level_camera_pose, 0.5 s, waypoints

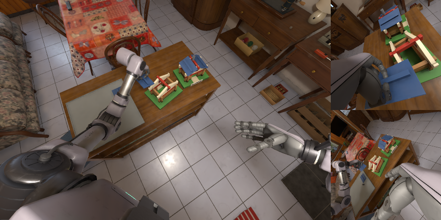R 269 410 65, -94 33 -3, 18 59 79, 96, tips 15 -12 123, 26 105 124, 5 106 125, -16 106 122, -40 102 103. L -148 644 472, -19 97 -16, -58 -24 -78, 2, tips 15 -34 108, 22 -57 110, 5 -45 62, -12 -42 56, -28 -40 51. Base. Head 30 69. Camera 837, 0 93 36, 100 0 0
R567603266406533497518559579096t500500500i500500500m500500500r500500500l500500500 L463661368481597484442476422002t500500500i500500500m500500500r500500500l500500500 B500500500 E500500

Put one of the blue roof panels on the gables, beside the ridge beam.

L498655377474593476449466421000t503485492i499515490
